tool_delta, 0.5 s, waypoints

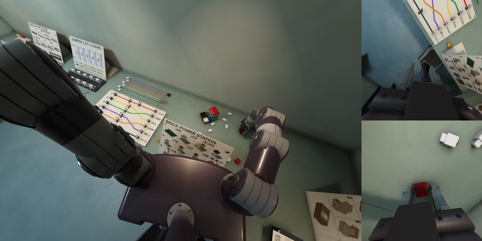R 473 906 427, 1 100 0, -21 0 98, 46. L -362 526 266, 0 100 0, 95 0 30, 38. Base. Head 12 60. Camera 926, 0 87 50, 100 0 0

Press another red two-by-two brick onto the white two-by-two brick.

R502501490500500500474 L500500500 B500500500
